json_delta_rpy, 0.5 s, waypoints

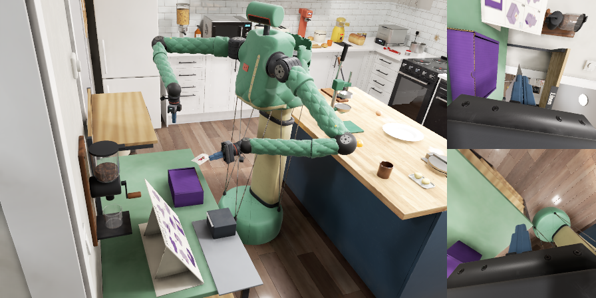R 596 -163 201, 0 0 -100, -73 -68 0, 0. L 647 353 227, 98 -14 -16, 14 -13 98, 0. Base. Camera 1515 1629 1194, -51 -69 -51, -83 56 6

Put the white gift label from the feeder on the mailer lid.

{"right": {"position": {"x": 0.1, "y": 0.0, "z": 0.0}}, "left": {"position": {"x": 0.2, "y": 0.1, "z": 0.1}, "rotation": {"roll": -0.2, "pitch": 0.0, "yaw": -0.2}}, "base": {"forward": -8.3, "left": -33.5, "turn_left": 1.6}}
